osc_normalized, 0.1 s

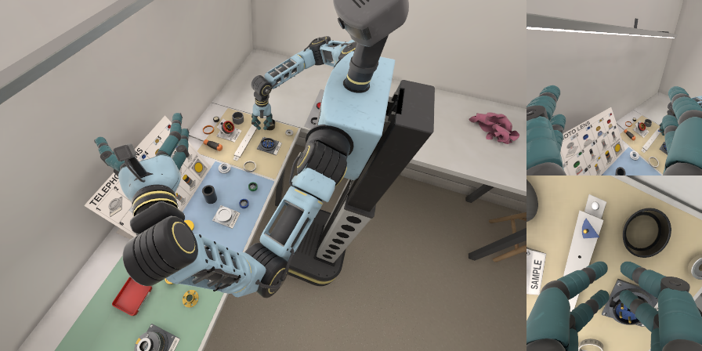R 405 -205 62, 0 0 -100, -93 -37 0, 13, tips 19 -15 131, 19 14 131, -19 14 131, -19 -14 131. L 378 412 604, 69 -72 -7, -72 -69 6, 112, tips 19 66 131, 19 -66 131, -19 -66 131, -19 66 131. Base. Camera 70 616 937, 21 -52 -83, -93 -37 0

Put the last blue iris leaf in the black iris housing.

[0.043, -0.018, -0.001, 0.008, 0.004, -0.293, 0.77, 0.000, 0.000, 0.000, 0.000, 0.000, 0.000, 0.000, 0.000, 0.000, 0.000, 0.000, 0.000, 0.000, 0.000, 0.000, 0.000, 0.000, 0.000, -1.00, 0.000, 0.000, 0.000, 0.000, 0.000, 0.000, 0.000, 0.000, 0.000, 0.000, 0.000, 0.000, 0.000, 0.000, 0.000]
